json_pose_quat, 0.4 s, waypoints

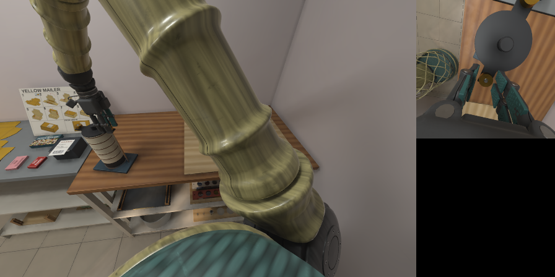R 784 -100 269, 0 0 -100, 74 -67 0, 37. Base. Head -44 43. Camera 110 -57 677, 53 -51 -68, -69 -72 0
{"arm": {"position": [0.784, -0.100, 0.269], "rotation": [0.001, 0.914, 0.407, 0.001], "gripper": 0.037}, "base": [0.000, 0.000, 0.000], "head": [-0.767, 0.751]}

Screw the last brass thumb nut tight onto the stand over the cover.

{"arm": {"position": [0.784, -0.101, 0.268], "rotation": [0.001, 0.673, 0.740, 0.001]}, "base": [0.000, 0.000, -0.001]}
